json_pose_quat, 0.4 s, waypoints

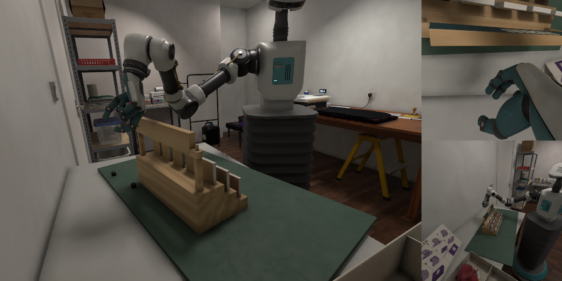R 487 -569 271, 33 -73 -60, 20 67 -71, 36, tips 15 21 124, 23 72 125, 6 72 125, -10 40 66, -21 39 60. Base. Camera 1075 -256 387, -96 -7 -29, -6 100 -4
{"arm": {"position": [0.487, -0.569, 0.271], "rotation": [0.193, 0.023, 0.894, -0.403], "gripper": 0.036, "thumb": [0.015, 0.021, 0.124], "index": [0.023, 0.072, 0.125], "middle": [0.006, 0.072, 0.125], "ring": [-0.010, 0.040, 0.066], "little": [-0.021, 0.039, 0.060]}, "base": [0.000, 0.000, 0.000]}

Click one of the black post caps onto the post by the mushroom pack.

{"arm": {"position": [0.451, -0.585, 0.194], "rotation": [0.101, 0.205, 0.950, -0.211], "gripper": 0.028, "thumb": [0.015, 0.024, 0.124], "index": [0.023, 0.070, 0.125], "middle": [0.006, 0.070, 0.125], "ring": [-0.010, 0.040, 0.067], "little": [-0.021, 0.038, 0.060]}}
